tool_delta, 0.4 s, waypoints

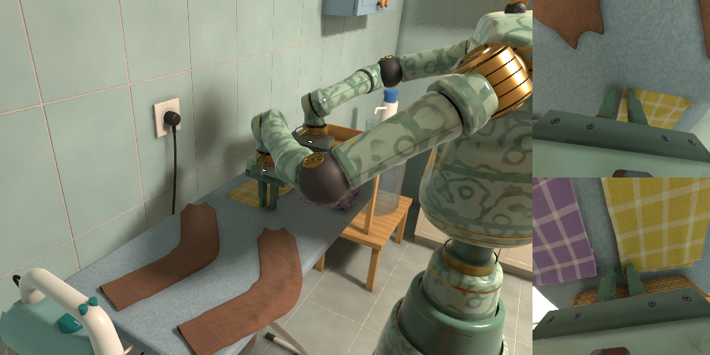R 149 519 1100, 0 100 1, -84 0 55, 20. L 18 519 905, 1 100 2, -84 -1 55, 20. Base. Camera 1416, 1 44 90, 100 -3 0

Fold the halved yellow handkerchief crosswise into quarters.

R500485488500500504504 L500488482500500505504 B500500500
